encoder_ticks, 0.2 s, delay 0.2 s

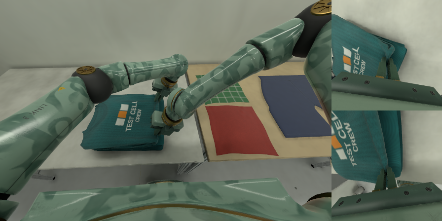R joints 112 15 -126 123 86 -38 121, 331 21 94, 0 40 -92, 0 -92 -40, 6. L joints 87 -7 -97 55 121 -128 -71, 515 19 94, 0 41 -91, 1 -91 -41, 7. Torso joints 354. Base. Head -3 54. Camera 133 -4 530, 58 -3 -81, -5 -100 0
3319,2219,618,3443,3024,1613,3426,6,3043,1965,949,2674,3423,589,1241,7,354,0,0,2048,2015,2668

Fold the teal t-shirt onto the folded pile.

3301,2224,610,3438,3004,1617,3425,4,3027,1956,948,2662,3393,607,1227,5,354,0,0,2048,2015,2668
